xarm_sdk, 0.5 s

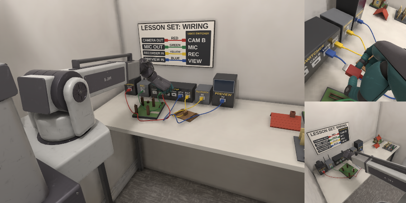R 734 60 100, 35 15 -92, 23 -97 -7, 0, tips 18 32 105, 18 62 104, 7 32 70, -8 29 64, -17 31 57. Base. Camera -246 -554 596, 73 53 -43, 56 -83 -8
arm.set_servo_cartesian([734.2, 59.8, 100.1, -175.5, -22.1, 11.4])
arm.set_gripper_position(4)
arm.move_thumb(18.5, 31.8, 104.7)
arm.move_index(18.4, 61.9, 104.3)
arm.move_middle(6.9, 32.5, 69.5)
arm.move_ring(-8.1, 28.6, 64.3)
arm.move_little(-17.2, 30.7, 56.5)
base.move(0.0, 0.0, 0.0)

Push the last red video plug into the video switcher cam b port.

arm.set_servo_cartesian([757.8, 59.0, 78.6, -175.0, -21.1, 11.7])
arm.set_gripper_position(0)
arm.move_thumb(18.9, 42.3, 97.7)
arm.move_index(19.9, 52.9, 100.3)
arm.move_middle(6.9, 32.1, 70.2)
arm.move_ring(-8.3, 28.7, 62.5)
arm.move_little(-16.2, 30.7, 56.5)
base.move(-0.1, 0.0, 0.0)
